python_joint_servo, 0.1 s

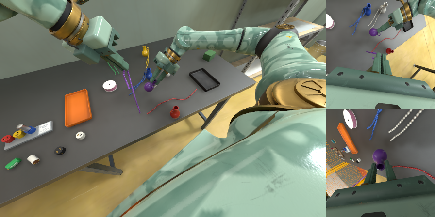R joints 90 72 -89 103 139 -66 -128, 499 -268 104, 13 66 -74, -23 -71 -67, 24. L joints 112 7 -79 90 -103 86 8, 454 -130 273, 1 -50 -87, -79 -53 30, 4. Torso joints 250. Camera 159 -45 472, 43 -35 -83, -63 -78 0
right.servo_j([1.575, 1.254, -1.550, 1.797, 2.426, -1.147, -2.238])
right.gripper.move(0.024)
left.servo_j([1.948, 0.120, -1.378, 1.569, -1.791, 1.497, 0.134])
left.gripper.move(0.004)
torso.move(0.250)

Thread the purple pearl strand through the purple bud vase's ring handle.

right.servo_j([1.500, 1.268, -1.533, 1.869, 2.417, -0.985, -2.281])
right.gripper.move(0.000)
left.servo_j([1.967, 0.118, -1.368, 1.558, -1.778, 1.512, 0.126])
left.gripper.move(0.000)
